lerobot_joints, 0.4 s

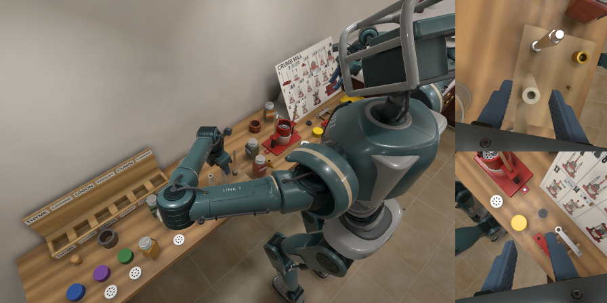R joints 86 95 -74 125 -73 82 -28, 345 -343 252, 17 30 -94, 86 -51 -1, 37. L joints 91 62 -105 115 -88 68 -38, 403 229 111, 0 -21 -98, -100 -1 1, 46. Torso joints 413. Base. Camera -95 575 905, 52 -39 -76, -64 -77 -4
{"right_j1.pos": 85.7, "right_j2.pos": 94.6, "right_j3.pos": -73.6, "right_j4.pos": 124.6, "right_j5.pos": -72.9, "right_j6.pos": 82.1, "right_j7.pos": -28.3, "right_grip.pos": 33, "left_j1.pos": 90.5, "left_j2.pos": 62.0, "left_j3.pos": -104.7, "left_j4.pos": 114.6, "left_j5.pos": -88.0, "left_j6.pos": 67.7, "left_j7.pos": -38.3, "left_grip.pos": 42, "t1.pos": 412.9, "forward.pos": 0.0, "left.pos": 0.0, "turn_left.pos": 0.0}

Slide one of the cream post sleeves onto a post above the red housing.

{"right_j1.pos": 85.7, "right_j2.pos": 94.6, "right_j3.pos": -73.7, "right_j4.pos": 124.7, "right_j5.pos": -72.9, "right_j6.pos": 82.0, "right_j7.pos": -28.3, "right_grip.pos": 33, "left_j1.pos": 88.5, "left_j2.pos": 61.2, "left_j3.pos": -105.4, "left_j4.pos": 113.8, "left_j5.pos": -89.8, "left_j6.pos": 65.7, "left_j7.pos": -38.0, "left_grip.pos": 42, "t1.pos": 412.8, "forward.pos": 0.0, "left.pos": -0.1, "turn_left.pos": 0.0}
